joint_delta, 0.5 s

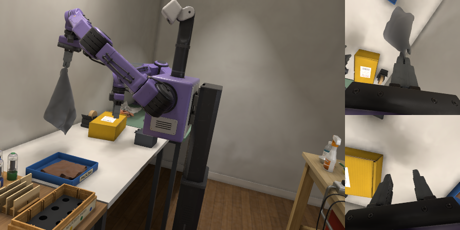R joints 116 56 65 131 -53 -94 68, 378 -170 181, 0 0 -100, -52 86 0, 44. L joints 126 13 78 64 -24 -114 15, 566 36 424, 16 -7 -98, 94 30 13, 2. Torso joints 765. Base. Camera -146 1205 554, 15 -96 -22, -97 -19 17

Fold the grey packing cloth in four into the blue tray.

L494511517507491477404501 B500500500
